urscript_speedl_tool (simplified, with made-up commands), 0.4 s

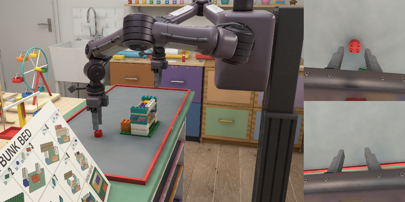R 31 413 1512, 0 100 0, 26 0 96, 44. L -210 471 1133, 0 100 0, 7 0 100, 45. Base. Camera 530, 0 32 95, 100 0 0

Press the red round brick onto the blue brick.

right: speedl(in_tool([0.000, 0.000, 0.000, 0.00, 0.00, 0.00]), a=5)
right: rq_move(152)
left: speedl(in_tool([0.000, 0.002, 0.056, 0.00, 0.00, -0.03]), a=5)
left: rq_move(150)
set_base([0.000, 0.000, 0.000])
